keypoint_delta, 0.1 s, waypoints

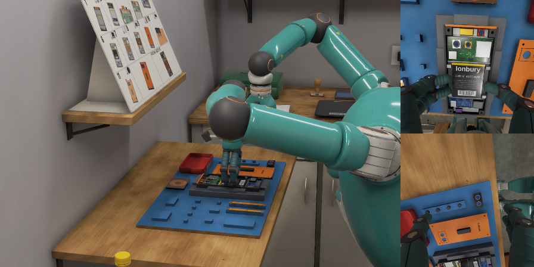R 162 621 1843, 0 100 0, 91 0 -40, 126, tips 0 -75 146, 12 74 147, -12 74 147. L 74 659 1658, -1 100 -2, 24 2 97, 54, tips 0 36 134, 12 -35 135, -12 -35 135. Base. Camera 1602, -1 30 95, 100 2 0

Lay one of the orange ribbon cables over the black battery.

R500500500t500500500i500500500m500500500 L500499499498499495504499503t500496497i500504498m500504498 B499500500
